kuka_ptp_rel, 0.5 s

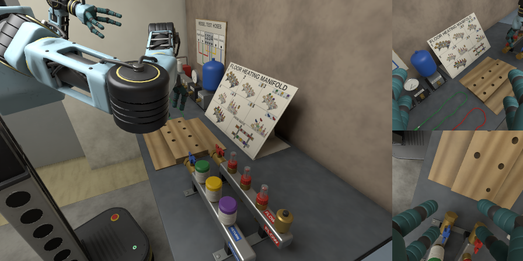R joints 44 72 -43 130 82 -100 49, 365 -270 220, 0 0 -100, 100 5 0, 44, tips 18 -30 131, 19 30 131, -19 30 131, -19 -30 131. L joints 25 40 15 143 -94 89 -103, 398 155 449, 54 -72 -44, -84 -49 -24, 112, tips 19 66 131, 19 -66 131, -19 -66 131, -19 66 131. Torso joints 767. Base. Camera 23 -773 514, 56 63 -54, 73 -68 -4

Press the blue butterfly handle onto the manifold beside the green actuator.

END
